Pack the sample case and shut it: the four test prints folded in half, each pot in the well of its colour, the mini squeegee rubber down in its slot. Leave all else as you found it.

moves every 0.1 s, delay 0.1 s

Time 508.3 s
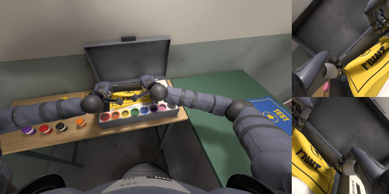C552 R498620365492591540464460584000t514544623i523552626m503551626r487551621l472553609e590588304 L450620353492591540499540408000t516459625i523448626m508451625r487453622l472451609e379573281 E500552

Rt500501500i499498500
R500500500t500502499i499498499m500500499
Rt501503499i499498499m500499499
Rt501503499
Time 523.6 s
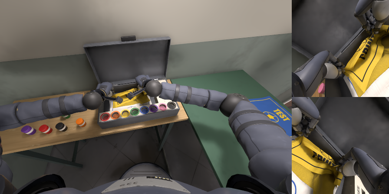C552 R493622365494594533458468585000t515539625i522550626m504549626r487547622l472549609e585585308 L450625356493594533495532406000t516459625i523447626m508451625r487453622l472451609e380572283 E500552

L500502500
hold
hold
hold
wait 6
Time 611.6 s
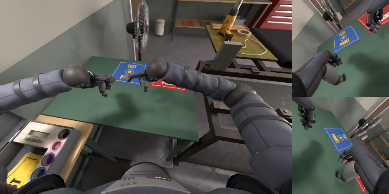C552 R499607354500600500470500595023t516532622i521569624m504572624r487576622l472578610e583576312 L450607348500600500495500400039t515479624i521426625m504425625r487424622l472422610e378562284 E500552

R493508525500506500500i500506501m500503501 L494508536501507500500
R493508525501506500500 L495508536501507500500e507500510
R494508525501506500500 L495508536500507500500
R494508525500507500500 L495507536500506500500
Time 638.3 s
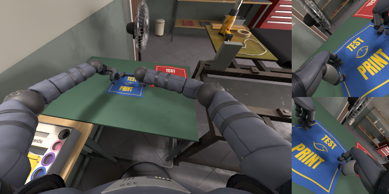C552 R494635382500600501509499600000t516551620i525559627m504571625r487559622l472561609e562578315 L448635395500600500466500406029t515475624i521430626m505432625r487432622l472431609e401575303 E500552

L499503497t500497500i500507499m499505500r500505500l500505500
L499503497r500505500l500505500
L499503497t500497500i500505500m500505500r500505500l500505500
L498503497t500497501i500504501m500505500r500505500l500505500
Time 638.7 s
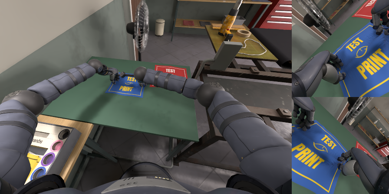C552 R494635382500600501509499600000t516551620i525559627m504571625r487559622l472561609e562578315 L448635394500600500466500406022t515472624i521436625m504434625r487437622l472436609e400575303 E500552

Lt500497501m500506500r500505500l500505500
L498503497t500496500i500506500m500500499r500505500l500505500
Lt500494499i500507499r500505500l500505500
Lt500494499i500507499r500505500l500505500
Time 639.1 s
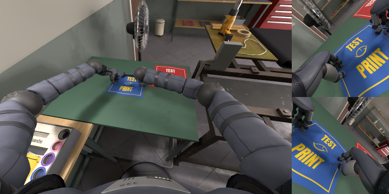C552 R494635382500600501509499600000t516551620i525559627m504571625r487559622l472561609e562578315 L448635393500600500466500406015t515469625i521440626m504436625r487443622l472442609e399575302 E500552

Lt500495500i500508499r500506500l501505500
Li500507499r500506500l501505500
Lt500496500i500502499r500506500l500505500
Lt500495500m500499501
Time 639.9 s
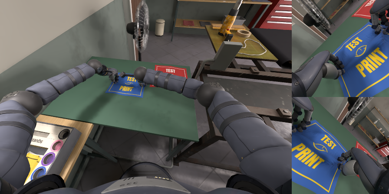C552 R494635382500600501509499600000t516551620i525560627m504571625r487559622l472561609e562578316 L448635393500600499466499406007t515461625i521444625m504434626r487453622l472451609e399575302 E500552

L499504500t501488496i500505498m500504499r500493500l500492500
Lt503474488i499513495m500508497l500493500
R500501501 Lt505461479i498521491m500513495r500496500l500496500
hold
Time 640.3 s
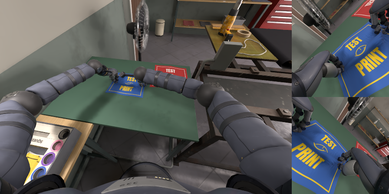C552 R494635382500600501509499600000t516551620i525560627m504571625r487559622l472561609e562578316 L448635393500600499466499406000t514453623i521447625m504440624r487447622l472445609e399575302 E500552

Lt507469483
Lt506477486m501507498l500501500
Lt506478487
L500501499
R500500500 L500499500
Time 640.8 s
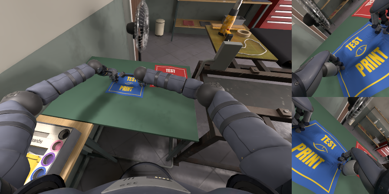C552 R494635382500600501509499600000t516551620i524560627m504571625r487559622l472561609e562578315 L448635393500600499466499406000t513443620i522452623m503440624r487448622l472446609e399575302 E500552

R500498500 L500496500m501508497
R500497501 L500493500
R500494500 L500490500t505482489i497512494m501507497r500499500l500499500
R500492499 L500488500t503501498i499500498m501499499r500491501l499492501
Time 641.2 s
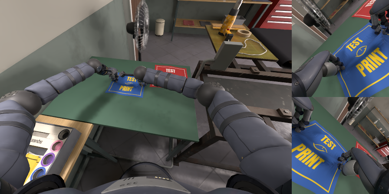C552 R494634381500600501509499600000t516551620i525560627m504571625r487559622l472561609e562578315 L448633392500600499466499406000t513443620i522452623m504440624r487448622l472446609e399574302 E500552

R500490500 L500487500t503520504i499484502m500491501r500486500l499484501
R499488500 L499488500t502533505i500478503m500490501r501484500l500481500
R499487500 L499490500t502531505i501480503m500489501r501490499
R499486500 L498491500t502525503i500484502r500491500l501492499
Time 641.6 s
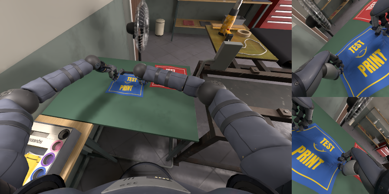C552 R494629381500600501509499600000t516551620i525560627m504571625r487559622l472561609e563576316 L447628392500600499466499406022t515469624i523433626m504430625r488432622l472428610e398572302 E500552

R499486500 L498491500i498494500
R499487500 L499491500
R499488500 L499492500
R499489500 L499493500
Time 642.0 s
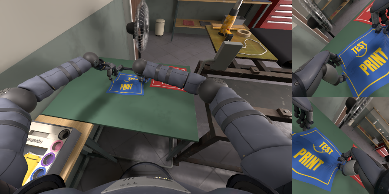C552 R494624381500600501509499600000t516551620i525560627m504571625r487559622l472561609e563574317 L447624393500600499466499406037t515479625i521428626m504427625r487427622l472424609e397571302 E500552

R499491500 L499494500e498494500
R499493500 L500496500
R500496500 L500498500
hold
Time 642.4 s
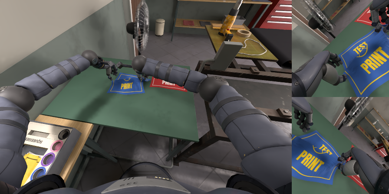C552 R493620382500600501509499600000t516551620i525560627m504571625r487559622l472561609e563572317 L446622393500600499466499406037t515479625i521428626m504427625r487427622l472424609e397569302 E500552

hold
R500500500
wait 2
L501501500
L502503501
L503506503
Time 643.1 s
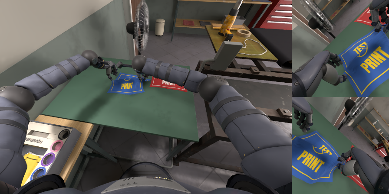C552 R493620382500600501509499600000t516551620i525560627m504571625r487559622l472561609e563572317 L447622393500600499466499406037t515479625i521428626m504427625r487427622l472424609e397569302 E500552

L503508503
L503510503
L503512503
L503513503
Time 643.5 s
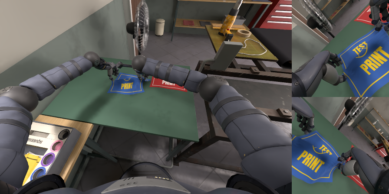C552 R493620382500600501509499600000t516551620i525560627m504571625r487559622l472561609e563572317 L448625394500600499466499406037t515479625i521428626m504427625r487427622l472424609e399570303 E500552

L502513502
L501512500
L500511499
L500509500
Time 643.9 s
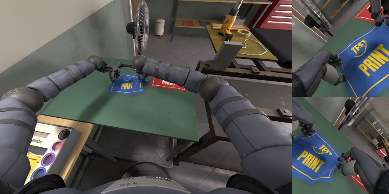C552 R493620382500600501509499600000t516551620i525560627m504571625r487559622l472561609e563572317 L449632395500600499466499406037t515479625i521428626m504427625r487427622l472424609e401573303 E500552

L500507500
L500505500
L500504500
hold
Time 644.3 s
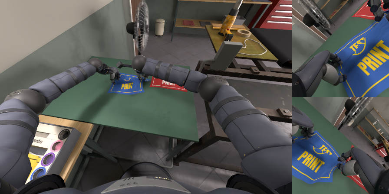C552 R493620382500600501509499600000t516551620i525560627m504571625r487559622l472561609e563572317 L449635395500600499466499406037t515479625i521428626m504427625r487427622l472424609e402574303 E500552

Li501499500
hold
hold
Lt500494500i500505500m500504500r500506500l500505500
hold
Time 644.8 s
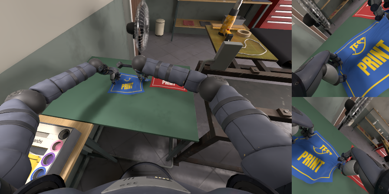C552 R493620382500600501509499600000t516551620i525560627m504571625r487559622l472561609e563572317 L449635395500600499466499406036t515479625i521428625m504427625r487428622l472425609e402575303 E500552

Li500505500m500505500r500506500l500505500
Lt500495500i500507500m500505500r500506500l500505500
Lt500495500i500507500r500506500l500505500
Lt500495500i500508499m500505500r500506500l501505500
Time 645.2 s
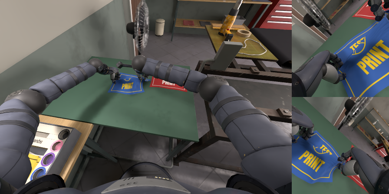C552 R493620382500600501509499600000t516551620i525560627m504571625r487559622l472561609e563572317 L449635395500600500466500406024t515472625i521432626m504434625r487436622l472432609e401575303 E500552

Lt500495500i500509499m500505500r500506500l501506500
Lt500495500i500508499r500506500l500505500
Lt500495499i500507499m500505500r500506500l500505500
Lt500495499i500501499m500505500r500506499l500505500
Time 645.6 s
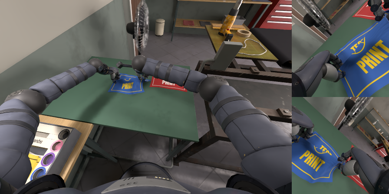C552 R493620382500600501509499600000t516551620i525560627m504571625r487559622l472561609e563572317 L449635395500600499466500406014t515467625i521438626m504438625r487442622l472438609e401575303 E500552

Lt500495500m500505500r500506499l500505500
Lm500505500r500506500l500505500
Lt500496500m500505500r500505500l500505500
Lt500494500m500505500r500504500l500505500
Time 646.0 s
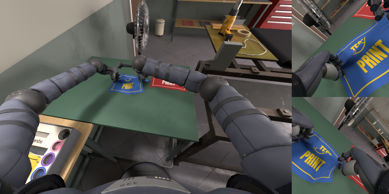C552 R493620382500600501509499600000t516551620i525560627m504571625r487559622l472561609e563572317 L449635395500600499466499406007t515463625i521438625m504444626r487450622l472445609e401575303 E500552

Lt500494499m500506499l500506500
Lt500493499m500506499
Lt500493499m500502499
Lm500501499
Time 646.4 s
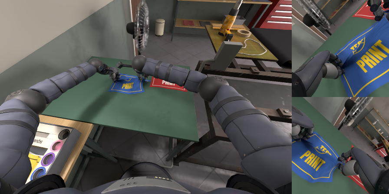C552 R493620382500600501509499600000t516551620i525560627m504571625r487559622l472561609e563572317 L449635395500600499466499406003t515460625i521438625m504447626r487453622l472450609e401574303 E500552

Lt500491497i500503499m500504498r500496500l500496500
Lt502478491i499510497m501508497
Lt504467482i499517494m501512495
Lt504464479i499518493m501513494
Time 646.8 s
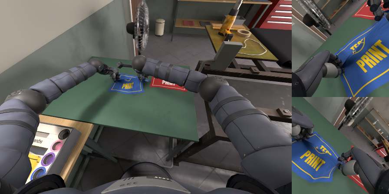C552 R493620382500600501509499600000t516551620i525560627m504571625r487559622l472561609e563572317 L449635395500600499466499406000t516457625i521440624m504446626r487449621l472447609e401575303 E500552

Lt504465480
hold
hold
Ll501501500
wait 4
L499499500
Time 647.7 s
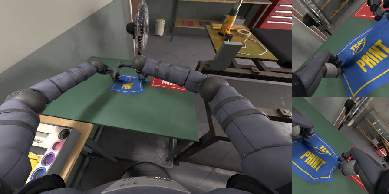C552 R493620382500600501509499600000t516551620i525560627m504571625r487559622l472561609e563572317 L449635395500600499466499406000t516455624i521441624m503448625r487449622l473447609e402575303 E500552

R500499500 L499497500
L500493500501500500500
R501498500 L500489499501501500500
R501497500 L500486499501502500500
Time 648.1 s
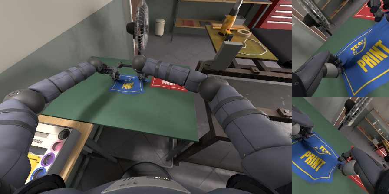C552 R493620382500600501509499600000t516551620i525560627m504571625r487559622l472561609e563572317 L449633395500600500466500406000t516455624i521440624m503448625r487449622l473447609e401574303 E500552

R501497500501500500500 L499484499501502500500
R500497500 L499484499501502500500
R501498500501501499500 L499484499
R501497499 L500485499501501499500
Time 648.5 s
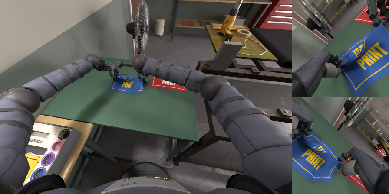C552 R494618382501600502509498600000t516551620i525560627m504571625r487559622l472561609e563571317 L448626394500600501463501407000t517455624i521440625m503448625r487449622l473447609e398571302 E500552

R501497499 L500484498501502499500e494491498
R502495499 L500484497501502500500
R502494498501500500500 L501484496501502500500
R503493496e507493501 L502486495501501500500
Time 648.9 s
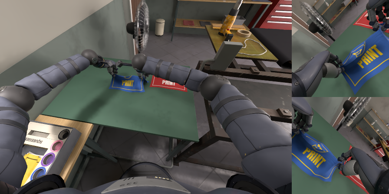C552 R494617381501600502510498600000t516551620i525560627m504571625r487559622l472561609e563571317 L448620393501600503461503408000t517455624i521440625m503448625r487449622l473447609e397569302 E500552

R504492495502499500500e508494501 L502485494501500500500
R505490495502498500500 L503485492502499500500
R505488493502498499500 L505485491502499499500
R506486492502498499500 L506485489502499499500
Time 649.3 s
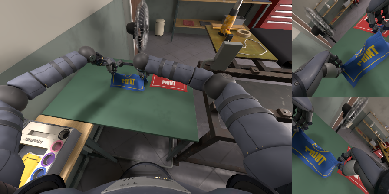C552 R496612379501600506507494600000t516551620i525560627m504571625r487559622l472561609e568569317 L450613390501600505461505408000t517455624i521440625m503448625r487449622l473447609e393566300 E500552

R507486492502497499500 L506485488502498499500
R508485491502497500500 L507485487503498500500
R508484490502498500500 L507484487503498500500
R509483489502498499500 L508483486502498499500
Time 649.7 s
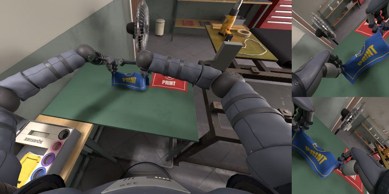C552 R499607376502600509504491600000t516551620i525560627m504571625r487559622l472561609e572567317 L452607386501600509464509407000t517455624i521440625m503448625r487449622l473447609e391565298 E500552

R509483488503497499500 L508483484502498499500
R511484487503497499500 L509484483502499500500
R511484486502497500500 L511485481502499500500
R513485485502497500500e519491496 L512485480502498499500
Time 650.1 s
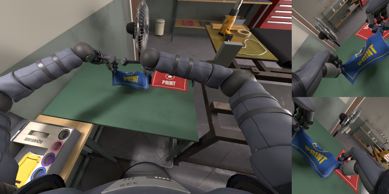C552 R504599370502599513499487599000t516551620i525560627m504571625r487559622l472561609e581564316 L456599378502599513466513407000t517455624i521440625m503448625r487449622l473447609e387563295 E500552

R514486484502497499500 L513485479503497499500e496494497
R514487483502496499500 L514486478502497500500
R513487482502496500500 L514488478502497500500
R514488482502497500500 L514489478502497500500
